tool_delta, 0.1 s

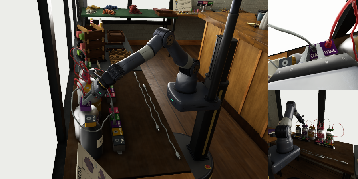R -217 638 988, -69 71 -12, -17 -1 98, 24. Base. Camera 891, 3 49 87, 100 -6 0

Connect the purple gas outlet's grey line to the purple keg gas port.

R500500500500500500504 B500500500
